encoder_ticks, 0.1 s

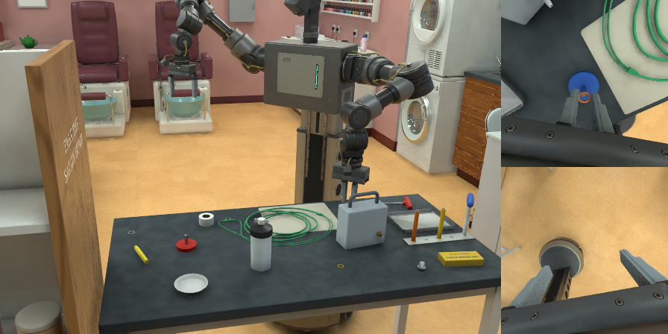R joints -24 136 27 122 -61 31 152, 418 -391 306, 0 0 -100, 0 -100 0, 110. L joints 99 47 -122 94 -64 4 137, 523 400 60, 0 0 -100, 1 -100 0, 19. Torso joints 749. Base. Camera 1925 925 723, -78 -51 -35, -55 84 0
1771,3599,2360,3441,1356,2401,3776,110,3178,2587,661,3121,1314,2098,3603,19,749,0,0,2048

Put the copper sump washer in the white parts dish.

1772,3599,2359,3442,1356,2401,3776,110,3214,2595,673,3139,1277,2117,3610,16,749,0,0,2048
